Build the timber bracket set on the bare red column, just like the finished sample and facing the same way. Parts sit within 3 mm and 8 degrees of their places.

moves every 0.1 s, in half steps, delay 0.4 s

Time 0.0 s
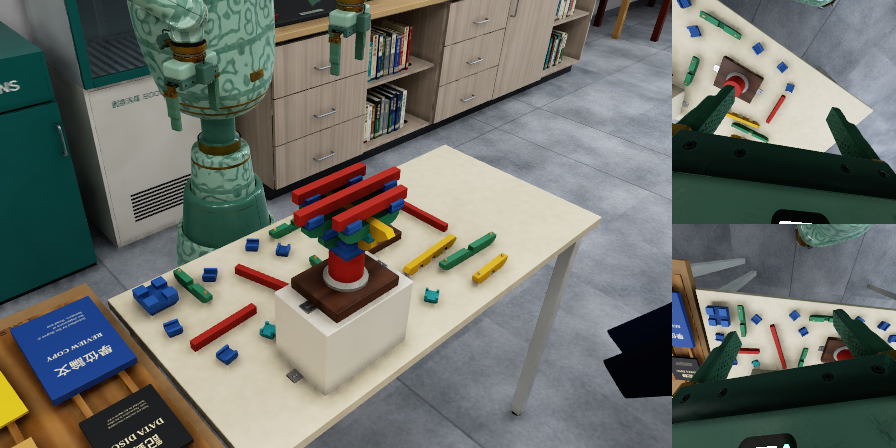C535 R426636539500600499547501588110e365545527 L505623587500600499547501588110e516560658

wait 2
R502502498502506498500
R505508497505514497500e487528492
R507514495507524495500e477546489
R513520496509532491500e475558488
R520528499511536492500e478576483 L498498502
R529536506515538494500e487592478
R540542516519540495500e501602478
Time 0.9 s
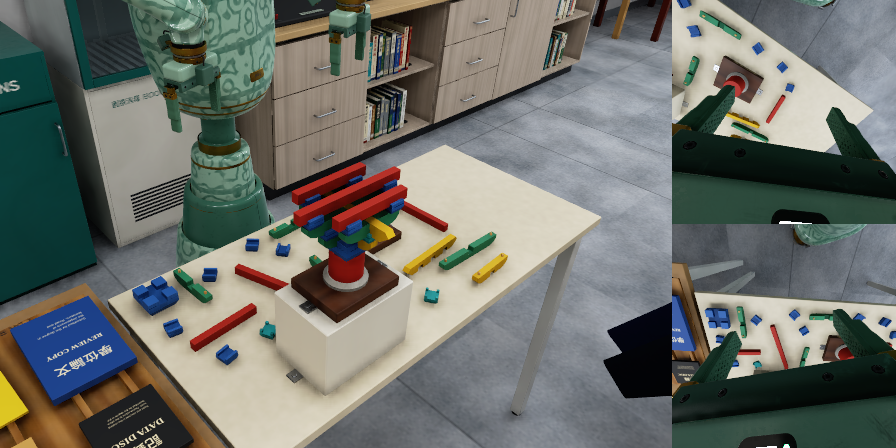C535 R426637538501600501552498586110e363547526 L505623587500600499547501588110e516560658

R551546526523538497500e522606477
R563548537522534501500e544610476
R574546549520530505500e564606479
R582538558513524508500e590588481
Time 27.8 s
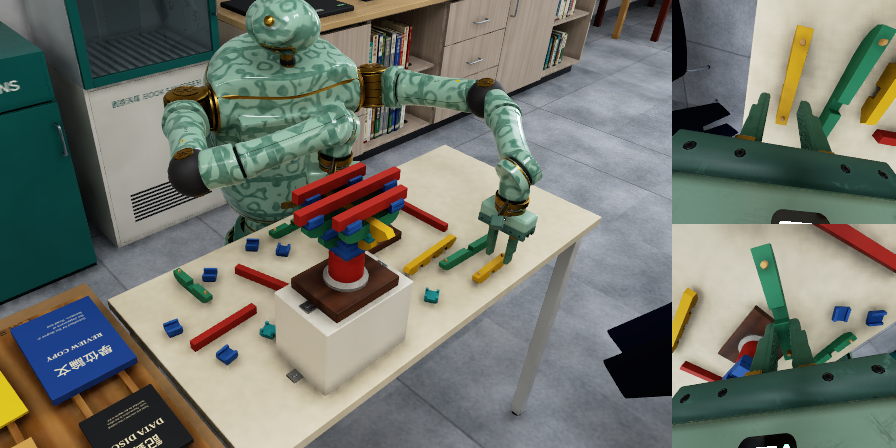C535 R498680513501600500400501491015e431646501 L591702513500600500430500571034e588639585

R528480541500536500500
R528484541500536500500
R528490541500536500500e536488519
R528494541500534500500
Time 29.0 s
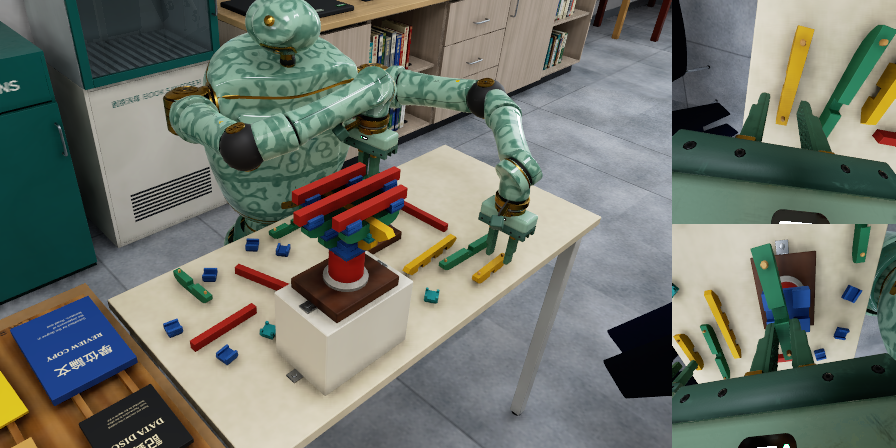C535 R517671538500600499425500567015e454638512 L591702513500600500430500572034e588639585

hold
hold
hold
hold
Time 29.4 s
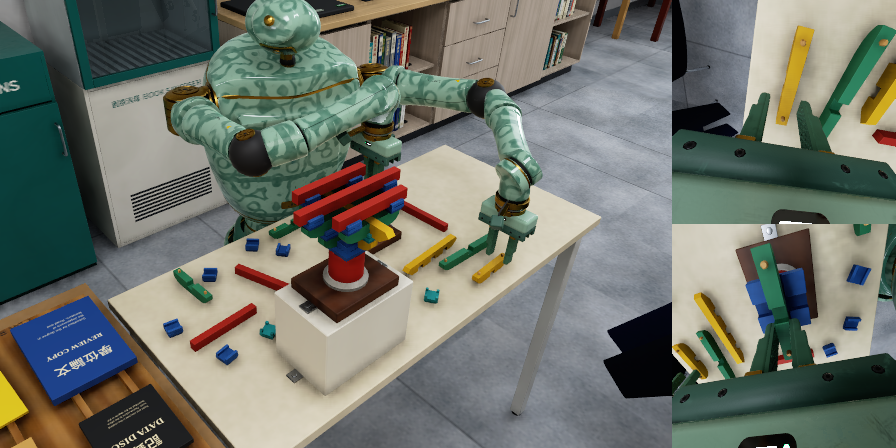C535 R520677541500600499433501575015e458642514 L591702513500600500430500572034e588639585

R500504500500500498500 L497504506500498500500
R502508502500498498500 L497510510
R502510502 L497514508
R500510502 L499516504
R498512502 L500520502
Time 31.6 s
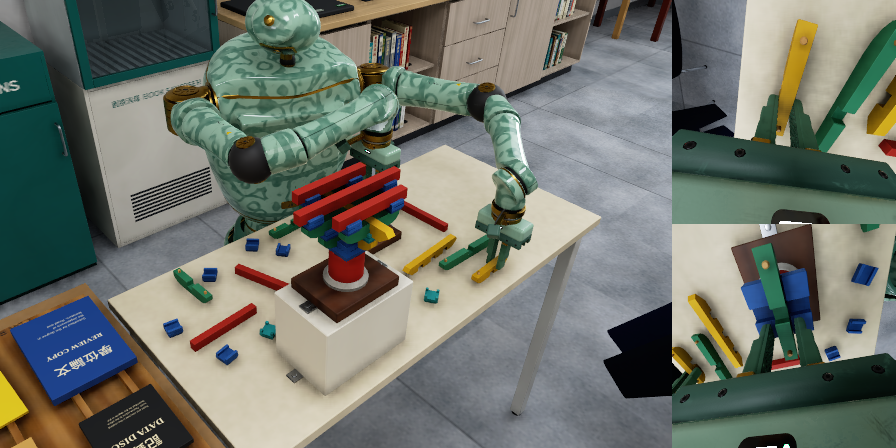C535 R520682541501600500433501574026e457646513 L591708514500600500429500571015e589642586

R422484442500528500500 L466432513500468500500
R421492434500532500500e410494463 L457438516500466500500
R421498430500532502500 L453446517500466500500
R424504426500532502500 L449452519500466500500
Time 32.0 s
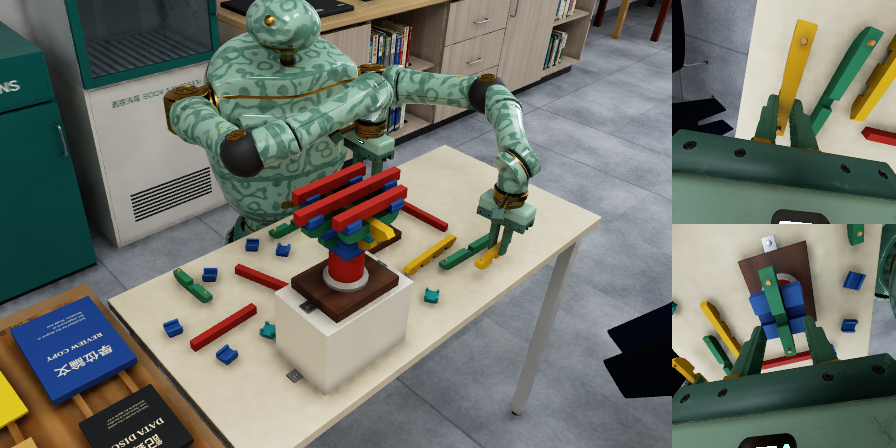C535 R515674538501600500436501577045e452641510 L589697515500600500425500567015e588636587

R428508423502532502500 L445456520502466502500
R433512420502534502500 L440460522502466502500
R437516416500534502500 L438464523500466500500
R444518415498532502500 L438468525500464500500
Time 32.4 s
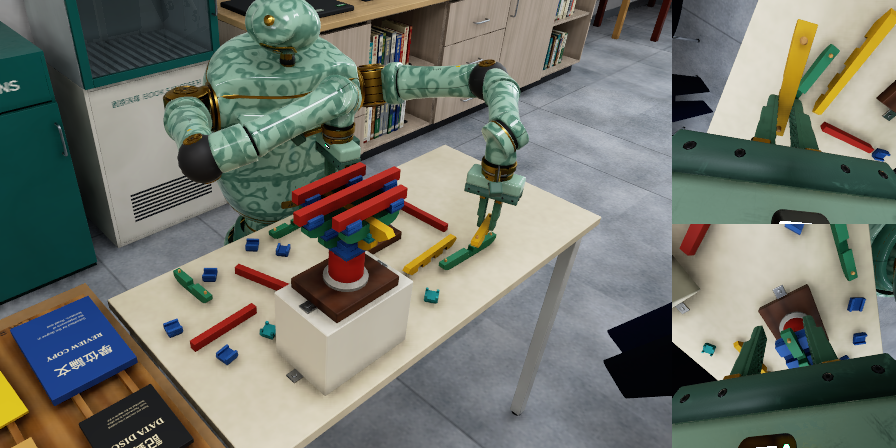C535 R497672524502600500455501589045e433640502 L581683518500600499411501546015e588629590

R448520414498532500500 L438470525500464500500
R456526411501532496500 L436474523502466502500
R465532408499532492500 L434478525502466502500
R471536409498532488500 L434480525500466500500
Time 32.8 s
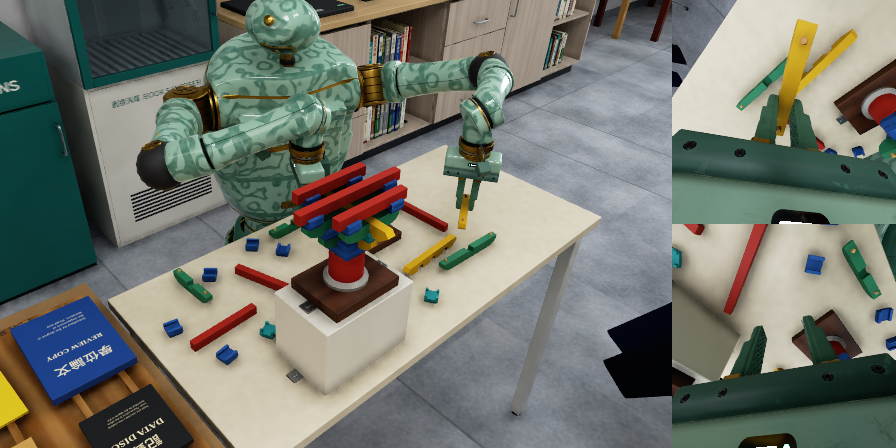C535 R481675504501600500482500598045e411643499 L566673524500600499401501517015e588624592

R477540410498532488500 L432482524500466500500
R481550410498532488500 L431484526500466500500
R488558415496532487500 L433488527500466500500
R494562428496528487500 L431492526502466502500
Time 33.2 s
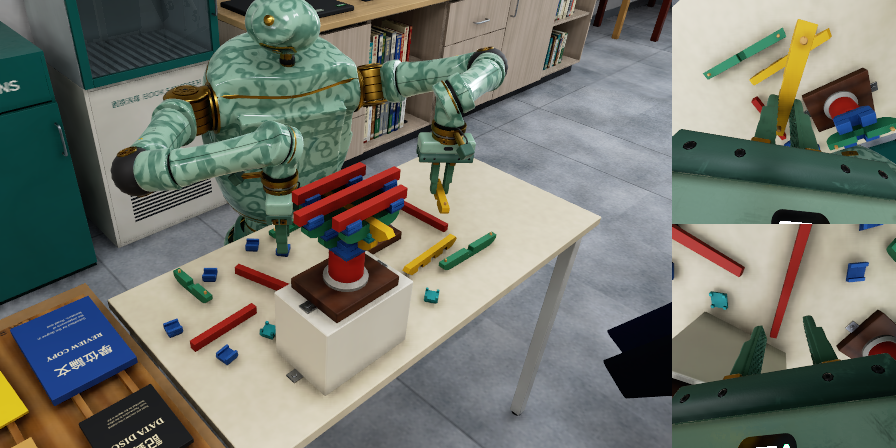C535 R471681484506600500506500600045e401649500 L552668529500600500400500490015e586622591

R500564445494520487500 L431494526502466502500
R505556466494512487500 L431498526500466500500
R509540483494506489500 L431504526500466500500e482500473
R507520495495504493500 L434512525500470502500e478504469
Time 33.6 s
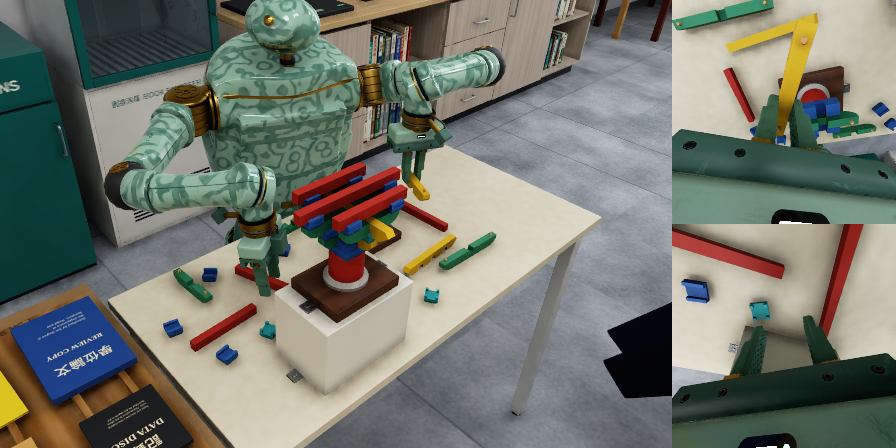C535 R467693465515599496530499595045e399659501 L537665535501600500407500464015e584621587

R502506500 L438520523500474502500
L455528518500484500500
L476530511502492500500
L491518505
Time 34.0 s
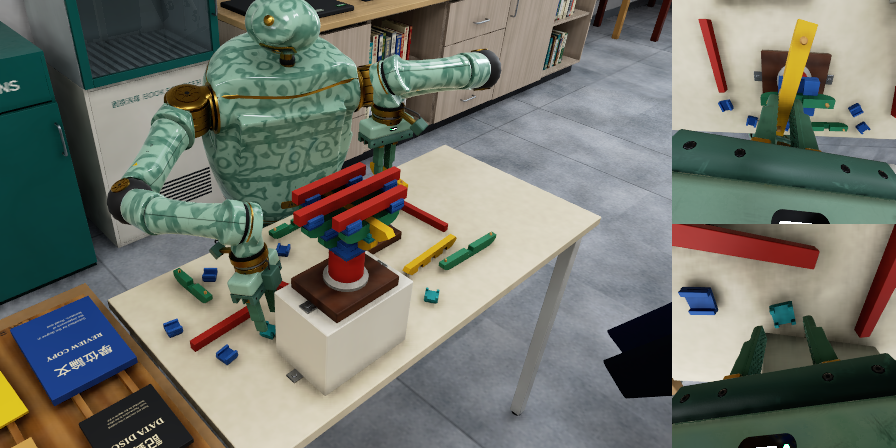C535 R468703458522597492537500593045e398665502 L524665540500600500417500444015e580621583

hold
hold
R499512504 L497510504498498502500
R501526504 L495522503498496502500
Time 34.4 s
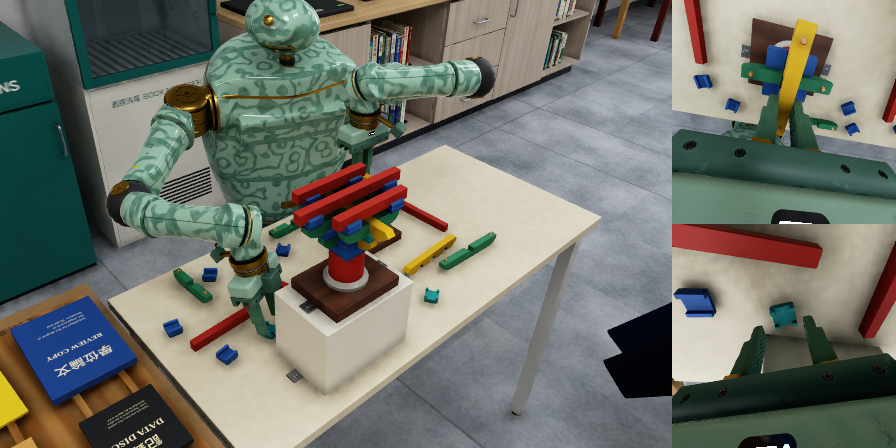C535 R468704458523597491538500592045e398666502 L514671543500600500426501433015e577624577

R502528502 L498526502
R500522502 L500524500
R498514502 L500518502
R500506502 L500512502
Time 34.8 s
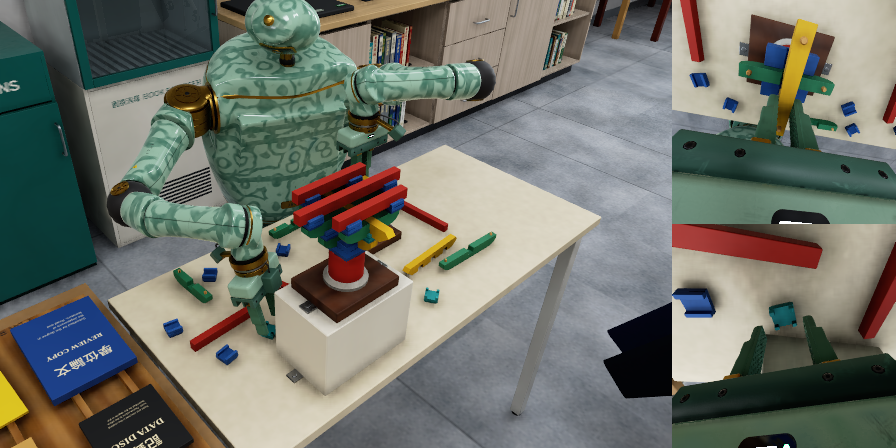C535 R468705458523597490538500592045e397667502 L513673544499600500426500433015e577626576

L500514502
R500500500 L500516502
L500510502
hold
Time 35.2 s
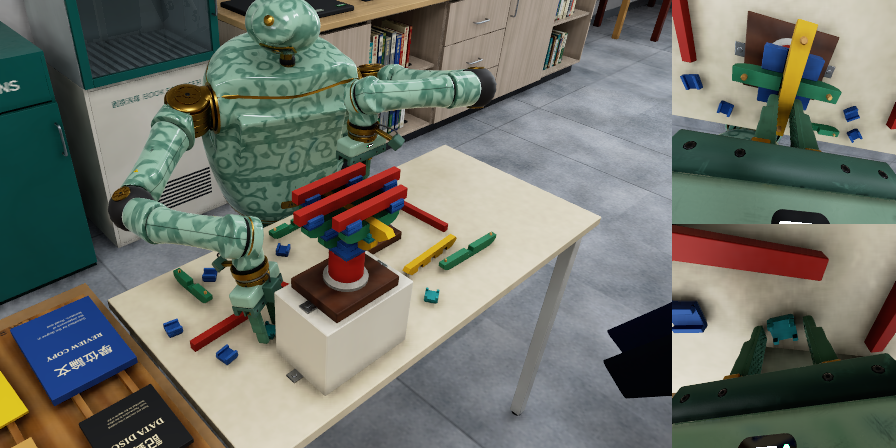C535 R468710459523597491538500592045e397670503 L513678544499600500427499432015e578629576

hold
R500498502500500500460 L500498500500500500511
R500498502500500500460
R500498502500500500463
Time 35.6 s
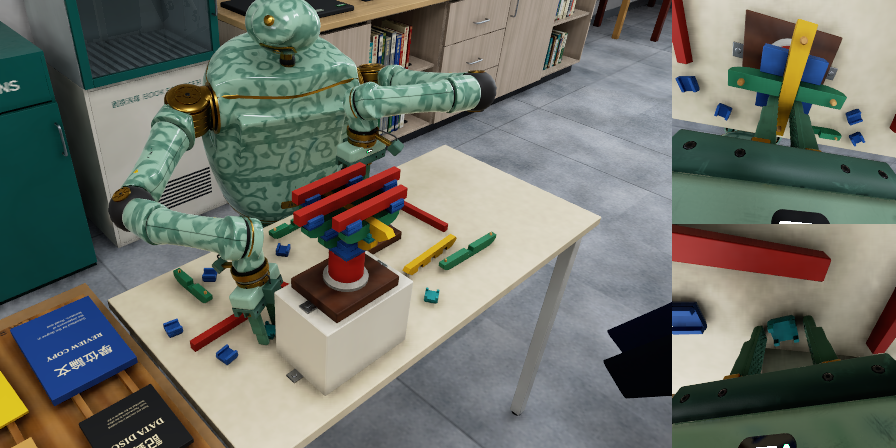C535 R468711458523597490538500592045e397670503 L513681544499600500427499432015e578631575

hold
R500484500 L498490502
R500458500 L500476502
R499436506500496500500 L508464489500504500519
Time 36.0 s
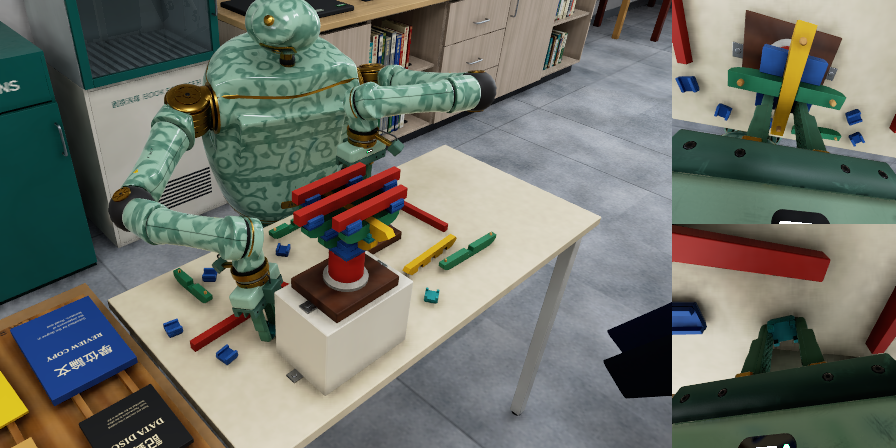C535 R468711459523597491538500592028e397670503 L513681543499600500427499432026e578631575

R498426516500492500500 L523456469500510500500
R499426532500486500500 L536464449500518500500
R502426555500476500500 L546480434500528500500
R504430573500470500500 L551494427498534500500
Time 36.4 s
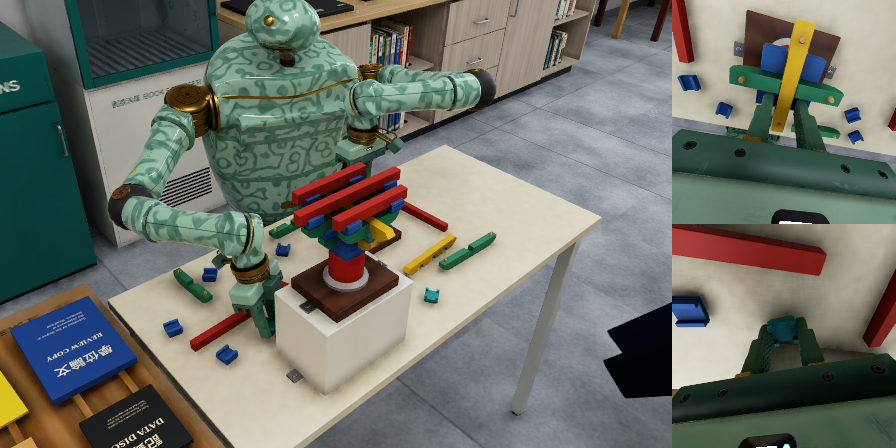C535 R468707458523597491538500592028e398668502 L513679544499600500427499432026e578629576

R508440586502468500500 L554502423498536500500
R513450593502468500500 L554510423498536498500
R516458595502468500500 L553518425498536498500
R520462598502466498500 L553524427498536500500
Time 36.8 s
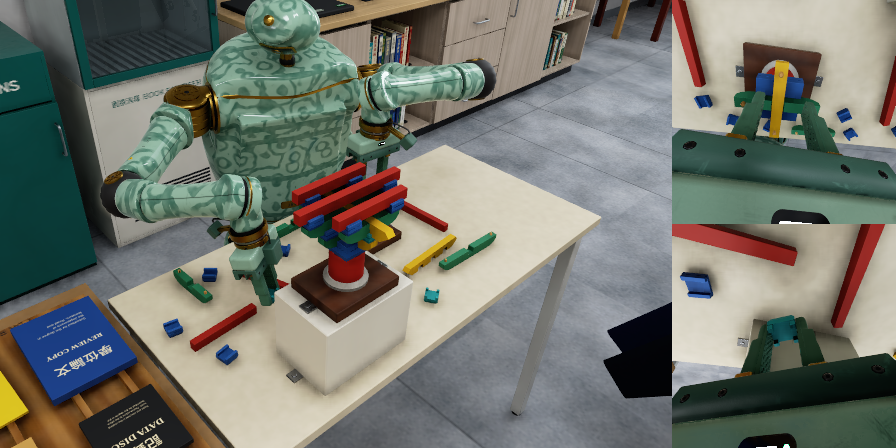C535 R469688468524597493524501597028e394658501 L522671531499600500416499446045e577624577

R526468599502466498500 L551530427498536500500
R532474598502468500500 L549538428498536498500
R537478596500468500500 L548544432498536498500
R541480597500466500500 L546552436496536499500
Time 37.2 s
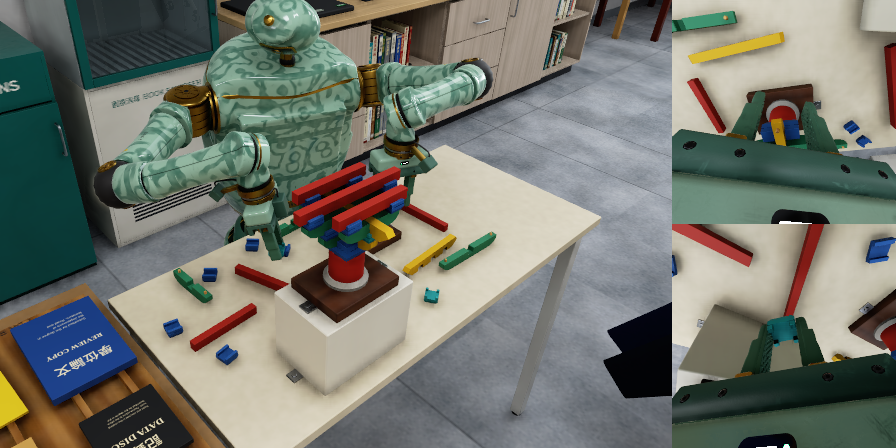C535 R472678488525597499500501600028e395654501 L533674514499600501404499471045e573625573

R545484595502466500500e572500494 L541562443498536500500
R551488592502466500500 L533568452498534498500
R554492591502468498500 L524572463498528498500
R556496587500468498500 L513564478498522500500
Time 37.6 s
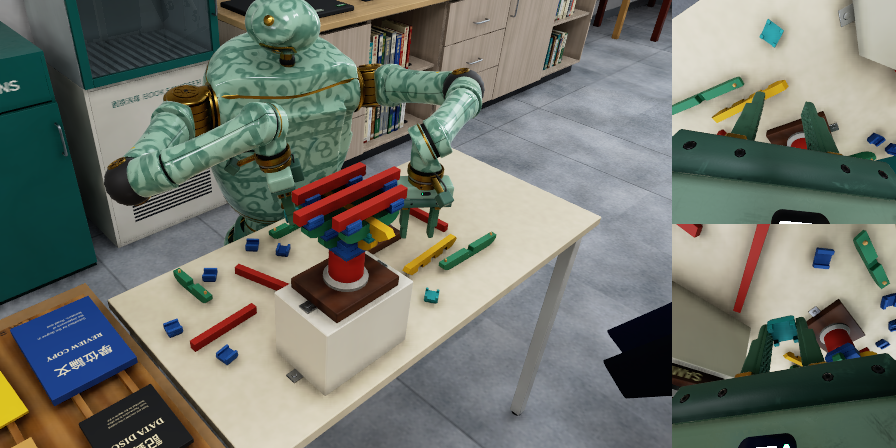C535 R479673509524597505476501597028e404651499 L544683498499600501400499498045e567630565

R561498584500466498500 L505552491498514500500
R564502576500470498500 L502536498
R561508565500478500500
R551514550500484498500 L498502500
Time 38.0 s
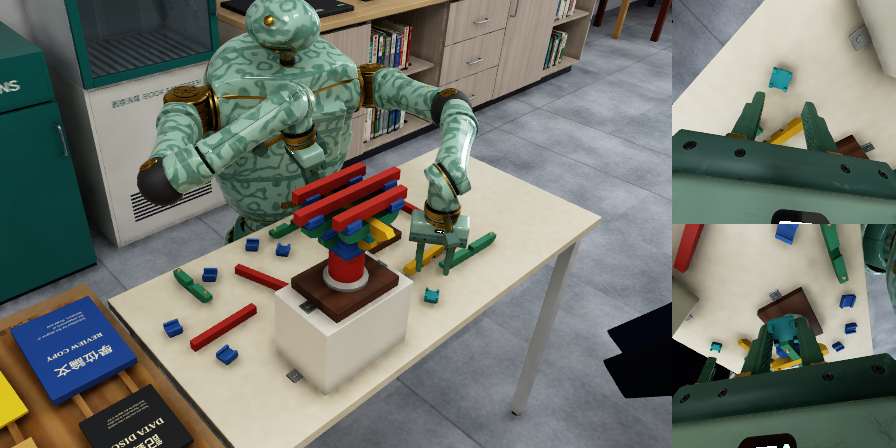C535 R489671526522597511455500589028e418651499 L551696489499600501402499519045e562638560

R536518533500490498500
R522516517
R509508507
hold
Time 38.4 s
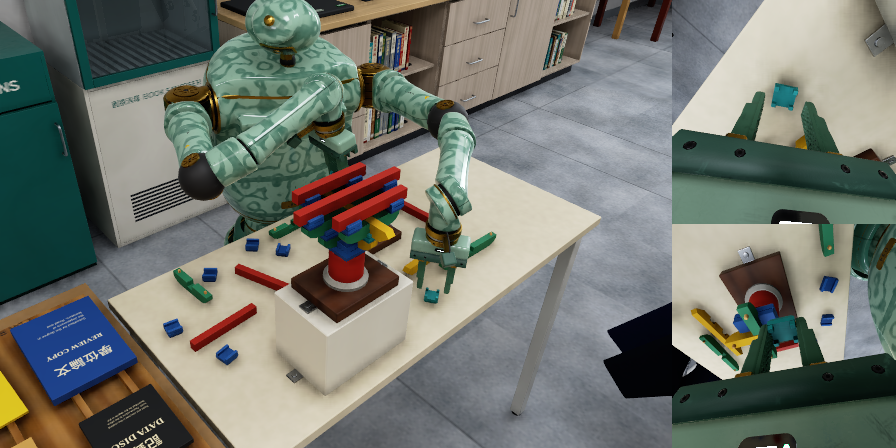C535 R503671542519597515436500577028e437649503 L552704488499600501403499525045e561643559

hold
hold
R502504502 L500514502498500498500
R501510504498502502500 L500528502
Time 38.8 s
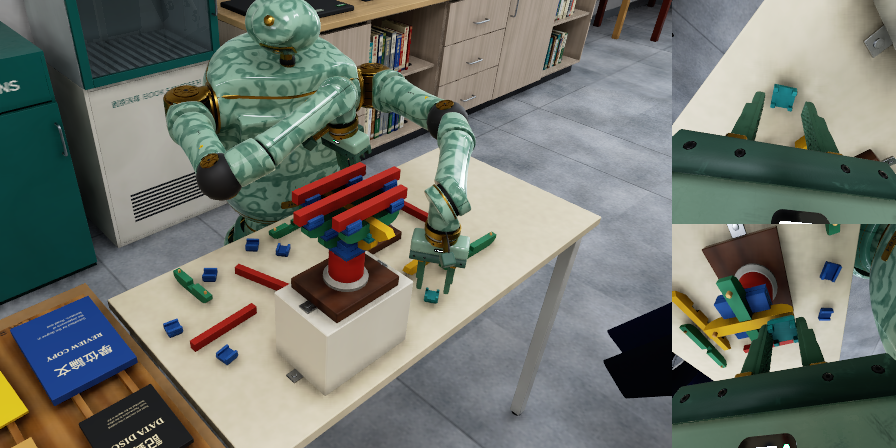C535 R508675547519597516433501574028e442651505 L551704488500600500403499525045e561643559

R501512504 L500528502
R500510502 L500522502
R498508502 L500514502
R500506500 L500506500
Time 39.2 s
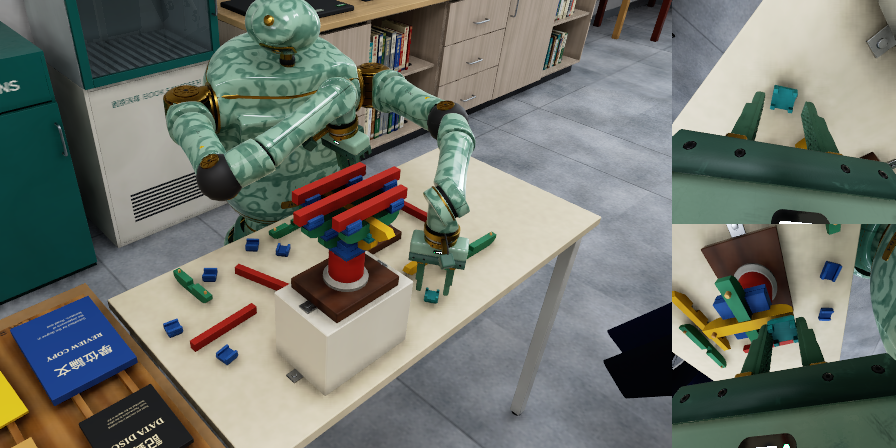C535 R509675547519597516433501574028e442651505 L551706488500600500403500525045e561643559

hold
R500500502
hold
hold
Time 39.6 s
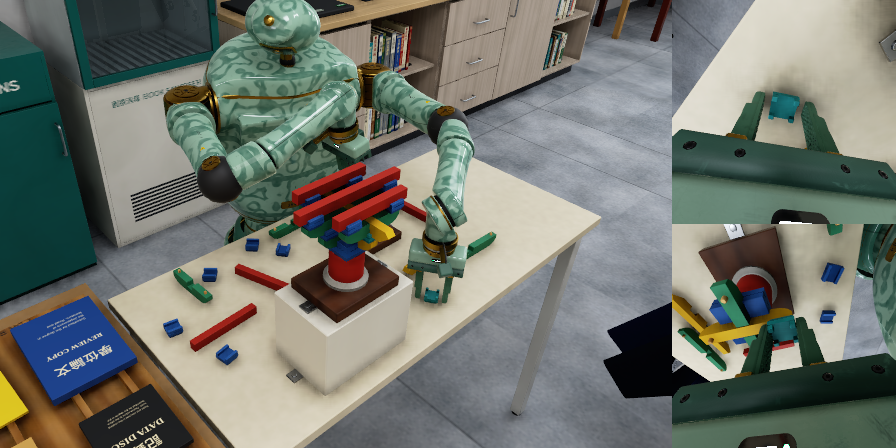C535 R509678547518597515434501575028e443653505 L552711488501600500403501525045e562646559

R498500502500500500511 L500498502500500500460
L500498502500500500460
L500498502500500500466
R500498500
R500494500 L500496500
R500470502 L500482500
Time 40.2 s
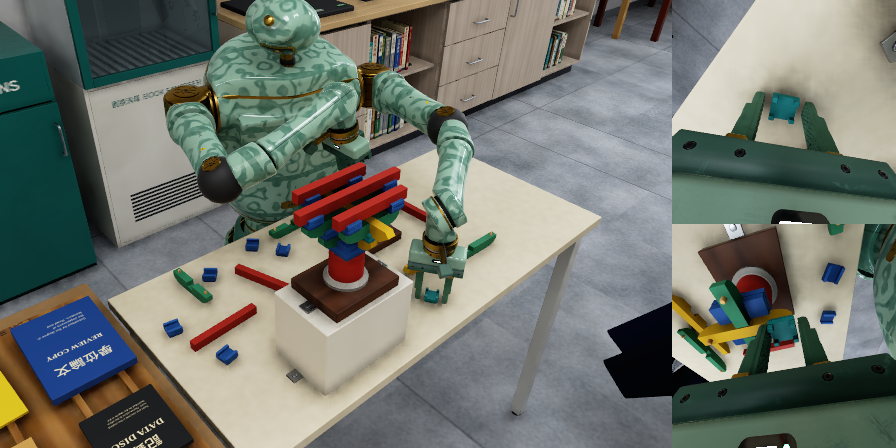C535 R509678547518597515434501575039e443653505 L552711488500600500403501525028e562646559

R496446497500500502505 L498462502
R482446473495500505500 L495440505500506500500
R466462444493498507500 L492424513500514500500
R453480418493496509500 L484414526500520500500
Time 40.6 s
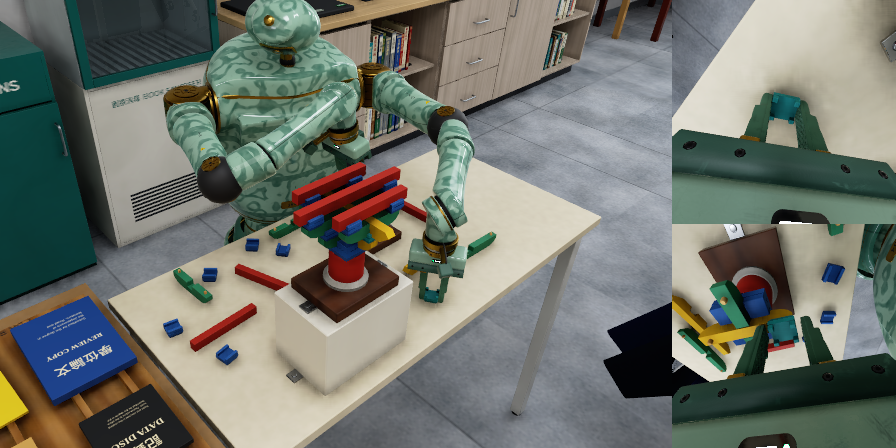C535 R509678547518597515434501575039e443652505 L552711488500600500403500525028e562646559

R445494405490496511500 L474410539502524500500
R443502403490496511500 L466418554502526500500
R443506403491496509500 L458428567502528502500
R444510401491496509500 L453440576502528502500
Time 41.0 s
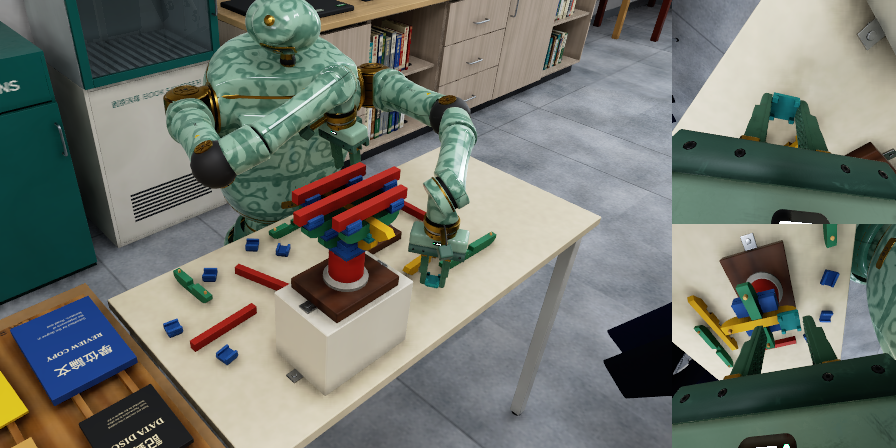C535 R504667538514598512433501574044e435641503 L550696490501600499405501532028e564636562

R444512401490494511500 L450450582502528500500
R444516401490494511500e450490499 L445462585502528500500
R445518403491496509500 L445474587502528502500
R449520406493496505500 L448486581502526502500
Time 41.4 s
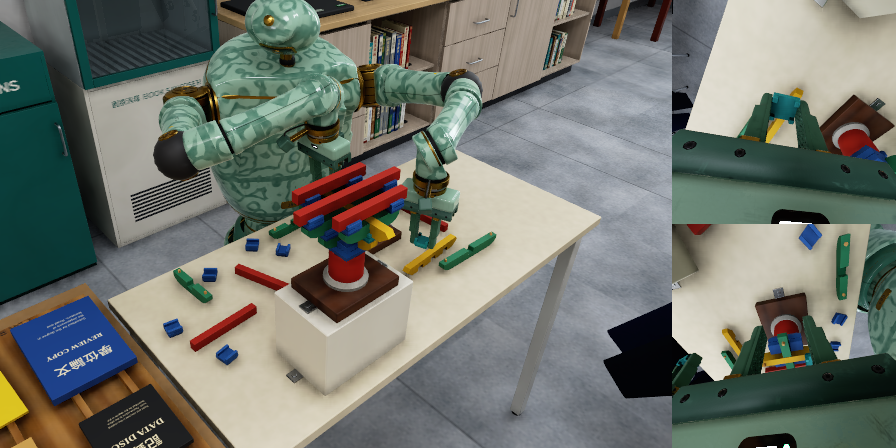C535 R492668520508599507431501572044e423637501 L544681500500600499412501548028e569626568

R451522408496494501500 L453498572504522503500
R450526410 L464510555504514501500
R453528408498496500500 L477516535502506500500
R452532410500494500500 L489512517
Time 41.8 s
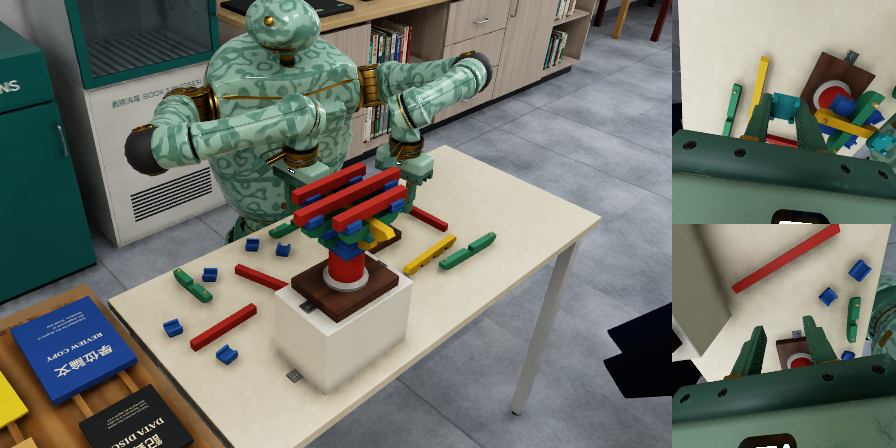C535 R478672495501600501428500569044e408635500 L531672521500600498426502568028e576619579

R454534412500494502500
R454538412498496502500
R456544415498496500500 L500500502
R457552419498494500500
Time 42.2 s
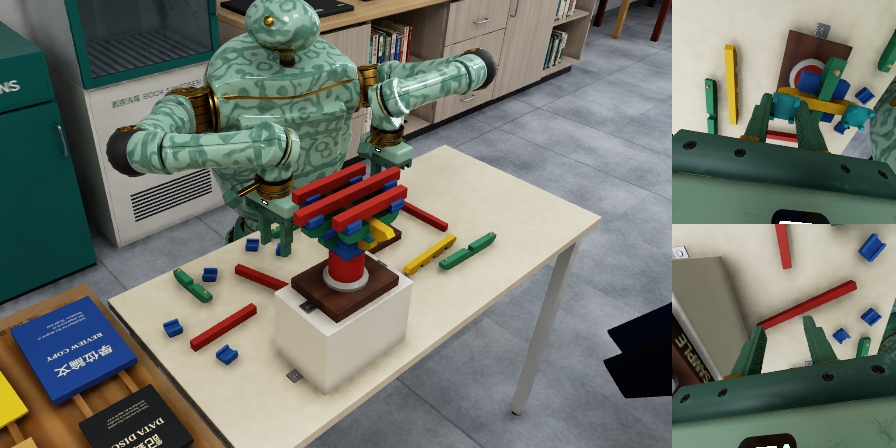C535 R469676478501600500425500567044e403636501 L525674530500600499433501574028e577620580

R459558423498494500500
R467562437
R475562452498498502500
R486556470498498502500
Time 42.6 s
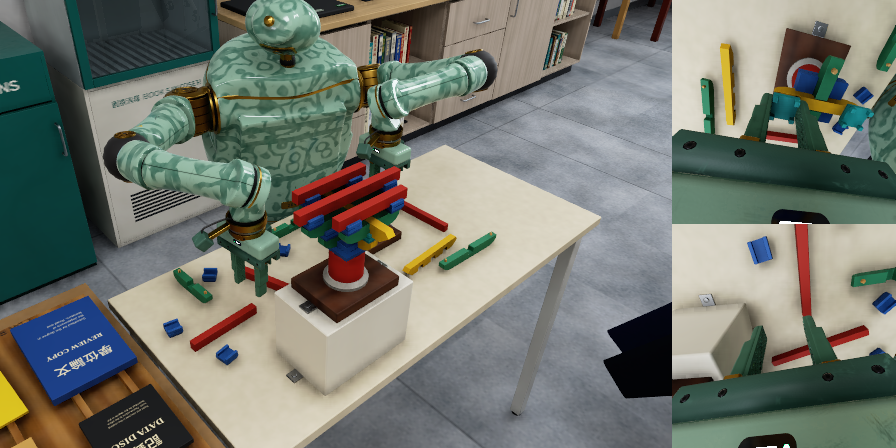C535 R457686456500600501423500563044e402641500 L524674531500600499433500574028e578621580

R494544487
R499524496
hold
hold
